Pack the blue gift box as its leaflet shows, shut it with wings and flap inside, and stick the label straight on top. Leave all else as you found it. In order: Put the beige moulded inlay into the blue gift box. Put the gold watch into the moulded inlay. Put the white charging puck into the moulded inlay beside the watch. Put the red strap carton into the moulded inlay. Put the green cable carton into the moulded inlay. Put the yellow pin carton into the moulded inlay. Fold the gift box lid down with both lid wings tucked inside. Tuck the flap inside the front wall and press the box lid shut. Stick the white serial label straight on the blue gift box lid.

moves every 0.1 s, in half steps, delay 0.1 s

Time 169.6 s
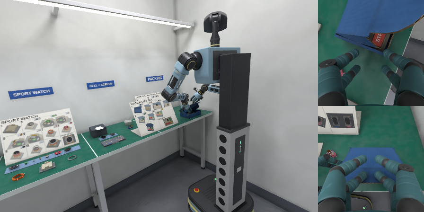C514 R583588631458572555580500561014t519485631i519515631m481515631r481485631e667558555 L559614615517588544581512443044t519530631i519470631m481470631r481530631e513546527

R514518486e517494491 L487508529476536488500
R519528481e520494485 L492510522482526491500
R519536481e517494481 L496512513
R513540484r500501500e511496484 L497510505
R506542489e505498491
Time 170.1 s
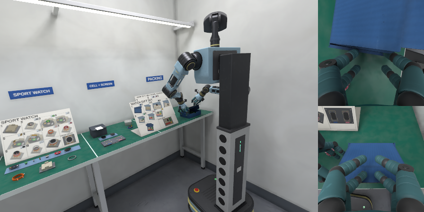C514 R586594628458572555580500561014t519485631i519515631m481515631r481484631e670557552 L557616620529591529571501430045t519531631i519470631m481470631r481530631e516541535

R500542498e496502499
R493538507e490504504 Lt499499501
R490530514e485506509 Lt499498501
R486524514e484506513
R485518517e482506515 Li500499501
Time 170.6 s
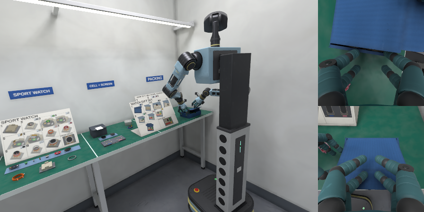C514 R584601630458572555580500561014t519485631i519515631m481515631r481486631e668557552 L557616620529591529571500430044t519531632i519471631m481470631r481530631e516541536

R486514514r500499501e482506515
R490508512e488504510 Lt499497499
R495502505m500500501e495502505 Li500499501
R501496496e505498495
R508488488r500498501e514496487
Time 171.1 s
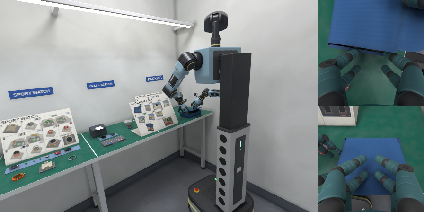C514 R583602631458572555579500561014t519485631i519515631m481515631r481486631e667558554 L557616620529591530571501430044t519530631i519470631m481470631r481530631e516541536

R513480482e518494485
R513476482e516494487
R508480488e511496492
Re504498497 Li500498501
hold
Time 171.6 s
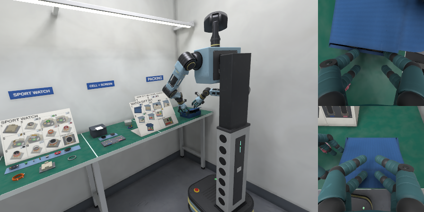C514 R585599629458572555579500561014t519485631i519515631m481515631r481485632e669557552 L557616620529591530571501430044t519531631i519471631m481470631r481530631e516541535

Lt500497499
Li500498500
Lt499496499i500497500
R506496489502502502500 L499504496
R518490475 L500502498t499497500
R537498457507502505500 L499498496
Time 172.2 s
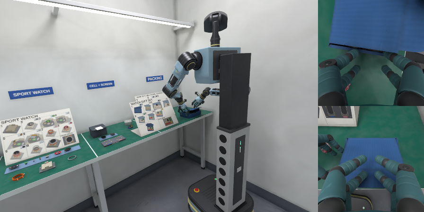C514 R586598628458571556580500560014t519485631i519515631m481515631r481485632e670557550 L557616620529591530571500430044t519530631i519470631m481470631r481530631e516541535

R555512442509500507500 L499496496i500498501
R566538436512500508500e562460425 L499494492
R568564436512500508500e548460425 L498494488i500500501
R551584453509500507500e519476444 L495494481i500502500
R523596480e485500474 L490496477t500500501
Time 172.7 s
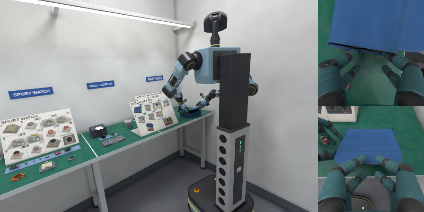C514 R598606616454565561580500560014t519485631i519515631m481515631r481485632e680550536 L557615619528591529571500430043t518527631i519468632m481470631r481530631e515542534

R495580507e466518504 L484496476t500501501
R478550528e464524526 L480496477t501502501
R471520535e471522535 L483496481t501502500
R472500537500500500500e478518538
R476486528e487514533 L497498492
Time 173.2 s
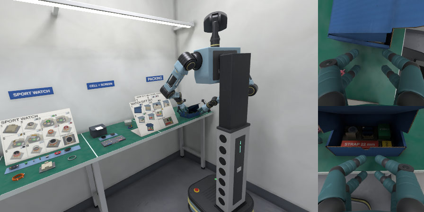C514 R595617620454564561580500560014t519485631i519515631m481515631r481485632e674554540 L554615615528591529571500430043t519529632i519470631m481470631r481530631e511542530

R485476519
R490468510
R495462505 L500498498
R495460505
R496460503
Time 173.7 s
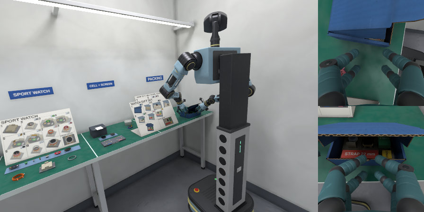C514 R593611624454564561580500560014t519485631i519515631m481515631r481485632e674554543 L553614614528591529571500430044t519530631i519470631m481470631r481530631e510542530

R496460503
R496460503
R498460502
R502462498
R511472484e519488493
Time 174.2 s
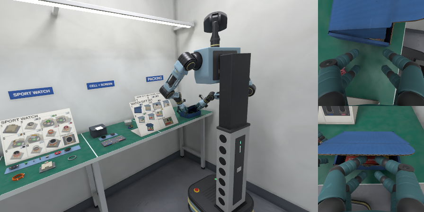C514 R592603625454564561580500560014t519485631i519515631m481515631r481485632e676554543 L553614614528591529571500430044t519530631i519470631m481470631r481530631e510542530

R525484465e529480477
R536496451
R543504442
R536506451
R523502468
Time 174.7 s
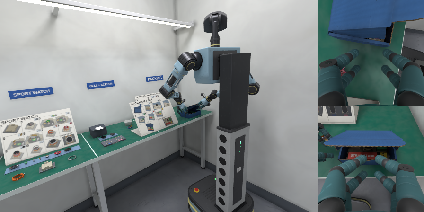C514 R597601617454564561580500560014t519485631i519515631m481515631r481485632e682549536 L553614614528591529571500430044t519530631i519470631m481470631r481530631e510542530

R510502486
hold
hold
hold
R491460495495502495500 L500502502510502488500
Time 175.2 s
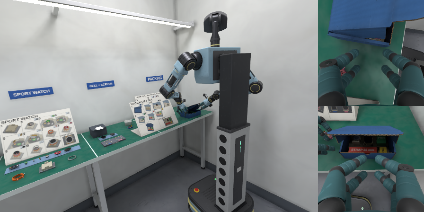C514 R599602615454564561580500560014t519485631i519515631m481515631r481485632e682548534 L553614614529591529571500430044t519530631i519470631m481470631r481530631e510542530

R481420495488502492500e500508524 L501506508521502478500
R468394505486502490500e485522541 L502510512530502471500
R457394520486502490500e465536559 L502510514531500470500
R445414546 L507510517528498475500
R438440567 L514510520523496480500
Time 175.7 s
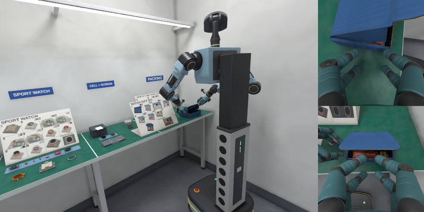C514 R593585618459571557581500559014t519485631i519515631m481515631r481485632e678552542 L554616617544579542570500429044t519530631i519470631m481470631r481530631e510545525

R436480578 L515512520516496487500
R443510572 L514516514511498492500
R460526551
R478528528
R493526509 L504504497500500500500
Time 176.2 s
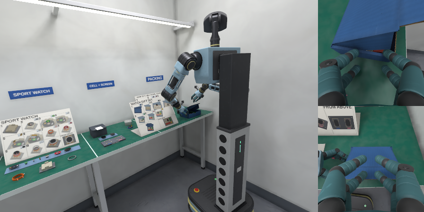C514 R583585631459572556581500559014t519485631i519515631m481515631r481485632e666558554 L556618620548573549571500430044t519530631i519470631m481470631r481530631e514547525

R500526500e505500503
R505526495 Lt499500500
R509526490
R513530484
R515534481
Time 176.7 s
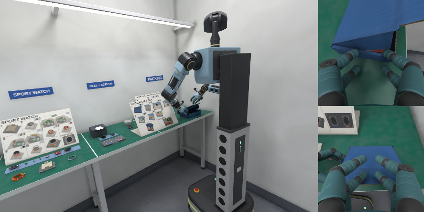C514 R584590630459572556581500559014t519485631i519515631m481515631r481485632e667558553 L557618620548573549571500430044t519530631i519470631m481470631r481530631e514547525

R511540484
R507542491r500500499
R500540500 Lt500501500
R497540507r500500499
R492532512
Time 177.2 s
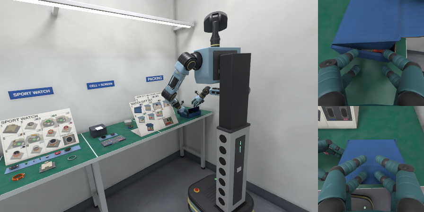C514 R585598628459572556581500559014t519485631i519515631m481514631r481485631e668558550 L557618620548573549571500430044t518530631i519470631m481470631r481530631e514547525

R488524514
R487518516m500501500r500500501
R487514516
Li500500499
hold
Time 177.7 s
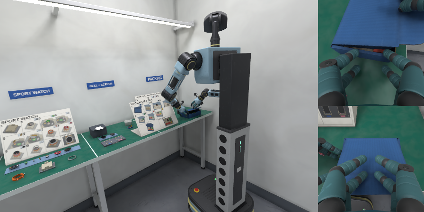C514 R583602631459572556581500559014t519485631i519515631m481515631r481485631e664559553 L557618620548573549571500430044t519530631i519470631m481470631r481530631e514547525

R505496495
R513486484
R517478479e523494490
R515476481 Li500500501
R508482488
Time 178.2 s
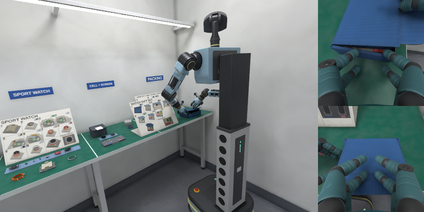C514 R584600630459572556581500559014t519485631i519515631m481515631r481485631e667558551 L557618620548573549571500430044t519530631i519470630m481470631r481530631e514547525

hold
R502496498 Lt499501501
hold
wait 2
Li500499500
hold
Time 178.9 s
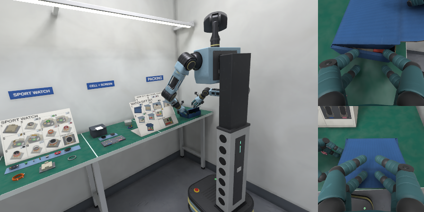C514 R585599629459572556581500559014t519485631i519515631m481515631r481485631e668558551 L557618620548573549571500430044t519530631i519470631m481470631r481530631e514547525

hold
Lt500501500
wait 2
R508498487488500492500
R513496471477500484500
R518494461467500475500
R519494454465500473500r500500499 Li500499501
R518494452463500472500
R519494454463500472500
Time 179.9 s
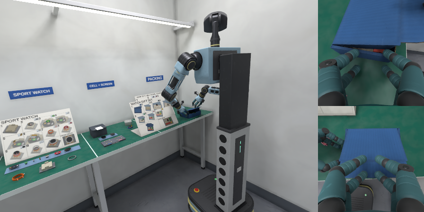C514 R587598622469584543581500559014t519485631i519515631m481515631r481485631e665558553 L557618620548573549571500430044t519530631i519470631m481470631r481530631e514547525

R515498457463500472500
R514500461463500472500e459506533
R510504466463500472500t500502499i500497499m500496498r500503499 Li500499500
R509508470461500472500t500505499i500492498m500491497r500508498
R505518481461500472500t500507497i500489496m500488495r500511496
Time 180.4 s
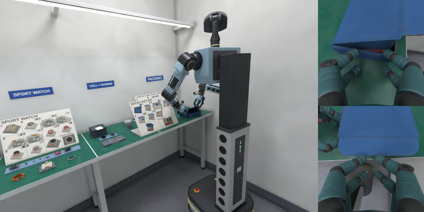C514 R590599614486597520581500559013t519486630i519514630m481514630r481486630e658560559 L557618620548573549571500430044t519530631i519470631m481470631r481530631e514547525

R500526490463500474500t500499501i500502501m500503501r500498501
R499524496474500480500
hold
hold
R502500498498500498500 Li500498500
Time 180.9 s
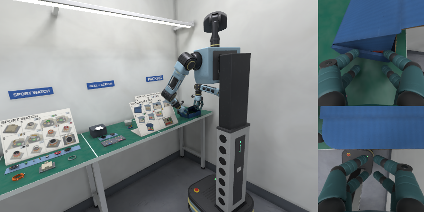C514 R591603612500600501581500559012t519486631i519514631m481514631r481486631e650560564 L557618620548572549571500430044t519530631i519470631m481470631r481530631e514547525

hold
hold
hold
R498480502505500503500
R497462505510500509500
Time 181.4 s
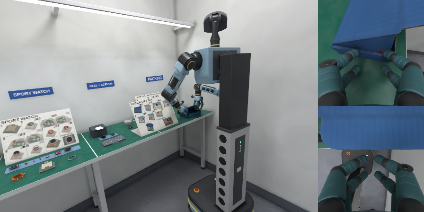C514 R591603612500600500581500559013t519486631i519515631m481515631r481486631e650560564 L557618620548573549571500430045t519530631i519469631m481470631r481530631e514547525

R495448507514500510500
R493446507514500510500
R495460505509500507500
Li500500501
R500492502502500502500 Li500501500
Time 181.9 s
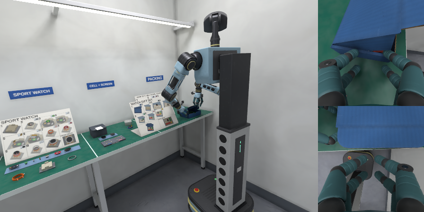C514 R590593613494599508581500559013t519486631i519515631m481515631r481486631e651560564 L557618620548573549571500430045t519530631i519469631m481470631r481530631e514547525

hold
hold
hold
R495494507
R488490514
R487496516
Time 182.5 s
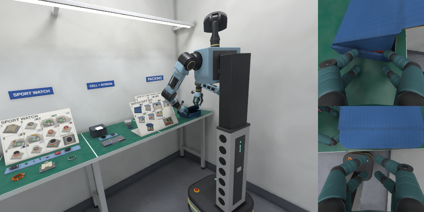C514 R589592615494599509581500559013t519486631i519515631m481515631r481486631e650560564 L557618620548573549571500430045t519530631i519470631m481470631r481530631e514547525

R490506512
R498516502
R505522495
R509530490502500502500t500499500
R507536491505500503500 Lt499501500
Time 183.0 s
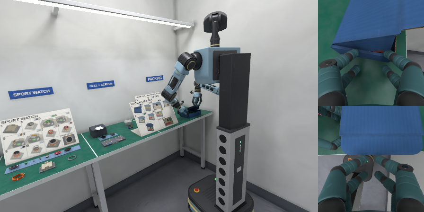C514 R588595616494599508581500559013t519486631i519515631m481515631r481486631e650560564 L557618620548573549571500430044t519530631i519470631m481470631r481530631e514547525

R505538493507500505500
R503536493507500507500
R502534498509500507500e524500488
R500534502509500507500
R495532507512500508500
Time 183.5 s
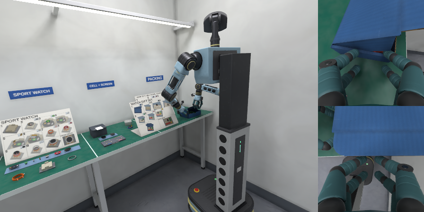C514 R589603615490599514581500559014t519485631i519515631m481515631r481486631e654560561 L557618620548573549572500430044t518530631i519470631m481470631r481530631e514547525

R493530509510500509500
R495520507
hold
R500504500502500502500
R500500500
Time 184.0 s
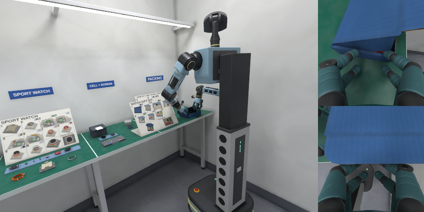C514 R588607616487597518581500559014t519485631i519515631m481515631r481486631e655560560 L557618620548573549572500430044t518530631i519470631m481470631r481530631e514547525

hold
hold
R508486487
R516470477
R520440474 Lt500500501
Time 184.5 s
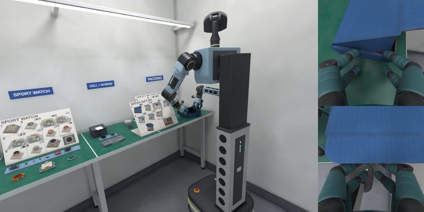C514 R588605615486597519581500559014t519485631i519515631m481515631r481486631e656560559 L557618621548573549571500430044t518530631i519470631m481470631r481530631e514547525

R513414484
R498404511
R479412542
R459442580500500500500e438494575 Lt500501500
R450474598502500502500e435488582
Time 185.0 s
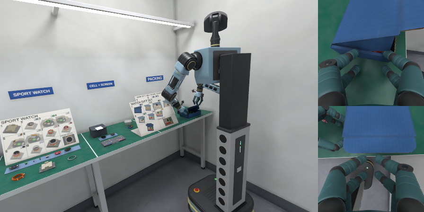C514 R587589619486597519581500559014t519485631i519515631m481515631r481486631e652560564 L557618620548573549571500430043t519529631i519470631m481470631r481530631e514547525

R462502573
R484518535505500503500
R506530499509500507500 Lt499501500
R517538481518500513500
R522546474525500518500
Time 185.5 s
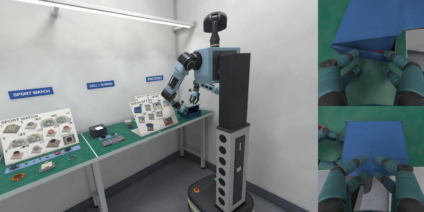C514 R584593627482595525581500559014t519485631i519515631m481515631r481486631e650559568 L557618620548573549571500430044t519530631i519470631m481470631r481530631e514547525

R520550472530500523500
R518554475532500523500 Li500499501
R515552479532500523500r500499500
R510546486530500523500 Lt500501500
R505536491530500523500 Li500499500
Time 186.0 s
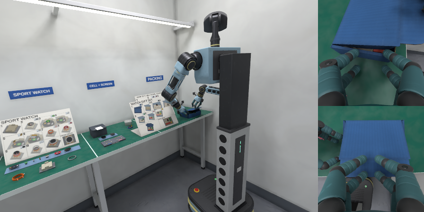C514 R586603623468584544581500558014t519485631i519515631m481515631r481485631e663559553 L557618620548573549571500430044t518530631i519470631m481470631r481530631e514547525

R502526498528500522500
R498518502523498518500
R495510507519498515500r500499501
R491506510514500512500
R493502509509500507500
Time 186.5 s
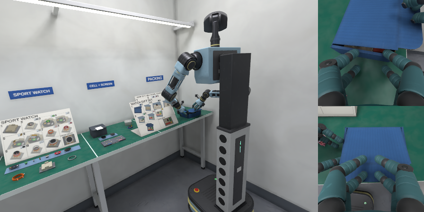C514 R585605624460573555581500559014t519485631i519515631m481515631r481485631e667557547 L557618620548573549571500430044t519530631i519470631m481470631r481530631e514547525

Rm500501501
Lt500501501
R500502500
hold
hold
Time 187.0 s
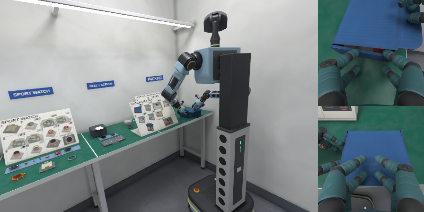C514 R585605625459572556581500559014t519485631i519515631m481515631r481485631e667557547 L557618620548573549571500430044t519530631i519470631m481470631r481530631e514547525

R507504491
R511506484e515494491
R513516484503500504500
R512526486507500505500
R507532493510500509500
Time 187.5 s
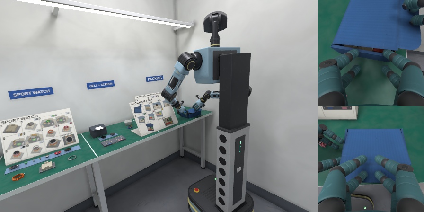C514 R586607623458570558581500559014t519485631i519515631m481515631r481484631e669556545 L557618620548573549571500430044t519530631i519470631m481470631r481530631e514547525

R502532500512500508500 Li500501500
R497530507514500510500m500500499 Lt500502500
R493526509514500510500
R490520512514500510500
R490514514512500508500
